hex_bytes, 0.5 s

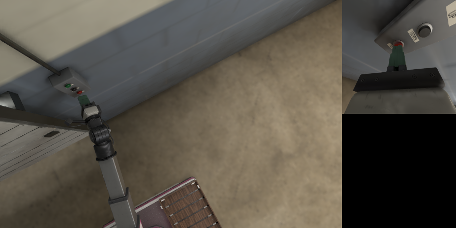R -378 1086 194, -48 17 86, 34 -87 36, 0. Camera 2248, 1 99 12, 100 -1 0

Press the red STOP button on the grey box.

8007FD935800800800FFF
